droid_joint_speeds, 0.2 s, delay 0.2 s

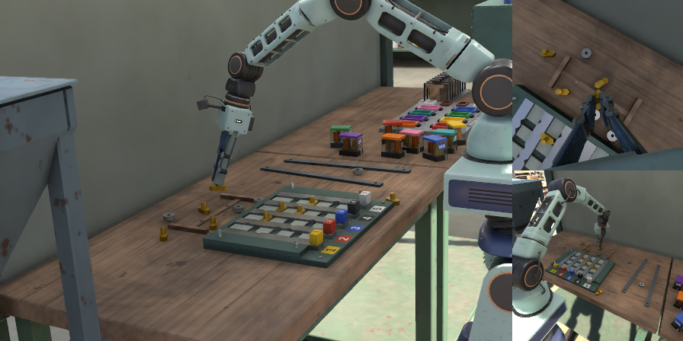R joints -9 51 -15 74 34 46 -67, 700 67 978, 23 21 -95, 72 -69 2, 12. Torso joints 438. Base. Camera -335 1634 1539, 49 -83 -28, -87 -49 -6

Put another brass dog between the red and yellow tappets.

[0.15, -0.36, 0.45, 0.67, -0.10, -0.14, -0.98, 1.00, 0.000, 0.000, 0.000, 0.00]
